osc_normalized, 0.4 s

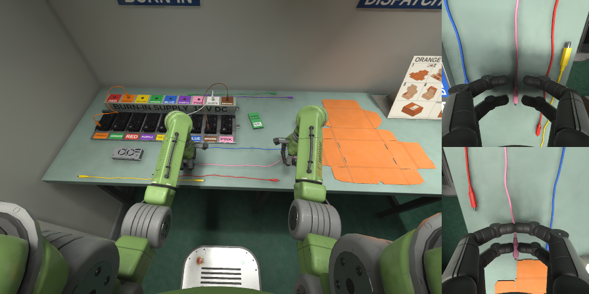R 504 -277 47, 0 0 -100, 100 -1 0, 0, tips 18 -5 130, 18 5 130, -18 10 129, -18 -10 129. L 496 149 19, 0 0 -100, -100 2 0, 21, tips 19 18 131, 18 -18 130, -18 -18 130, -18 18 130. Base. Camera 105 0 705, 57 1 -82, 2 -100 0

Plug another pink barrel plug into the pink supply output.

[0.001, 0.002, 0.000, 0.000, 0.000, 0.000, 1.00, 0.000, 0.000, 0.000, 0.000, 0.000, 0.000, 0.000, 0.000, 0.000, 0.000, 0.000, 0.000, 0.000, 0.014, -0.025, 0.000, 0.000, 0.000, 0.68, 0.000, 0.000, 0.000, 0.000, 0.000, 0.000, 0.000, 0.000, 0.000, 0.000, 0.000, 0.000, 0.000, 0.000, 0.000]
